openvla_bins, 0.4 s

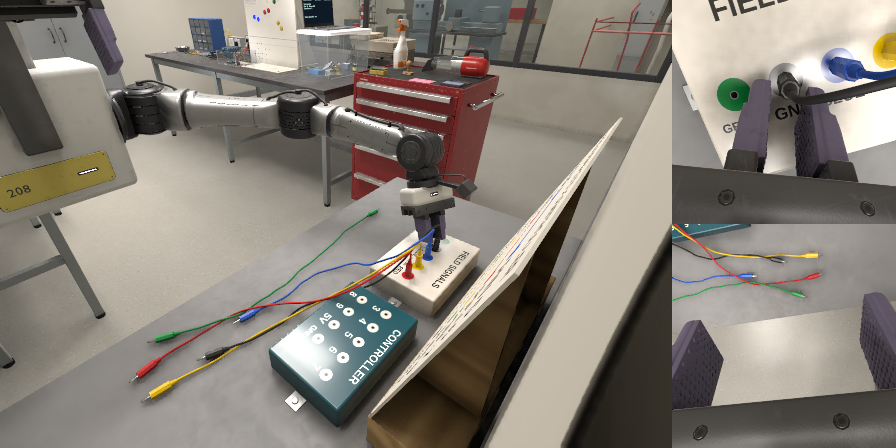R -271 -153 326, 32 91 26, -67 41 -62, 94. L 198 22 712, 18 97 18, -92 23 -33, 20. Camera 481, 0 -83 -55

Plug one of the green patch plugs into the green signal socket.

128 128 128 128 128 128 255 119 87 123 140 134 138 120
